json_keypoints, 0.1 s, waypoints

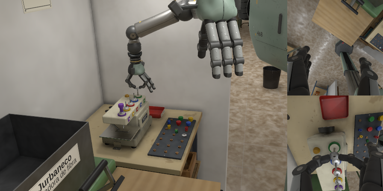R 506 -638 226, 0 0 -100, -87 48 0, 18, tips 0 -20 129, 23 86 141, 0 15 131, -23 86 141. L 443 300 624, 0 0 -100, 0 -100 0, 126, tips 0 76 145, 23 -74 147, 0 -74 147, -23 -74 147. Base. Camera 678 895 803, -12 -92 -37, -99 16 -7
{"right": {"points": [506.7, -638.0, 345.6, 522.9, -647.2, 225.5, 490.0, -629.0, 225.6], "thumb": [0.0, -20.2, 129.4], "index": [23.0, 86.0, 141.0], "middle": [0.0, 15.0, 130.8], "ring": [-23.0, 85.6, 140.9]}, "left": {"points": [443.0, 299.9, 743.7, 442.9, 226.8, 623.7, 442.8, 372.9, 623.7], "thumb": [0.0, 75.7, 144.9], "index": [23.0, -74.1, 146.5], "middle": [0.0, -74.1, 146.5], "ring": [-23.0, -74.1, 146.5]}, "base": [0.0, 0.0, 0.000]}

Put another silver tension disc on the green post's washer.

{"right": {"points": [507.4, -637.6, 322.7, 516.7, -643.5, 202.6, 496.3, -632.2, 202.7], "thumb": [0.0, -17.1, 128.1], "index": [23.0, 85.7, 141.1], "middle": [0.0, 10.3, 128.7], "ring": [-23.0, 85.7, 141.1]}, "left": {"points": [442.3, 300.5, 743.7, 442.3, 227.3, 623.8, 442.2, 373.4, 623.6]}, "base": [0.2, 0.4, 0.000]}
